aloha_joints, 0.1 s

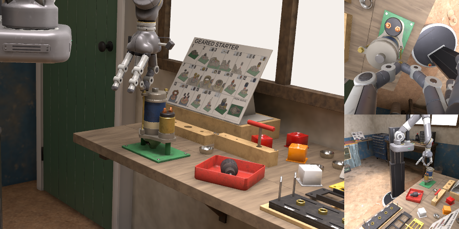R joints -79 40 -51 129 45 44 105, 397 230 1035, 0 0 -100, -65 -76 0, 0, tips 0 -12 175, 30 114 165, 0 7 177, -30 114 166. Torso joints 946. Base. Camera 200 -1597 1382, 15 96 -23, 99 -15 5
[-1.382, 0.702, -0.893, 2.251, 0.787, 0.760, 1.829, 0.00, 0.000, -0.012, 0.175, 0.030, 0.114, 0.165, 0.000, 0.007, 0.177, -0.030, 0.114, 0.166, 0.946, 0.000, 0.000, 0.000]

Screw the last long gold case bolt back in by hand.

[-1.295, 0.641, -0.789, 2.250, 0.699, 0.680, 1.506, 0.00, 0.000, -0.006, 0.173, 0.030, 0.113, 0.166, 0.000, -0.001, 0.175, -0.030, 0.114, 0.166, 0.946, 0.000, 0.000, 0.000]
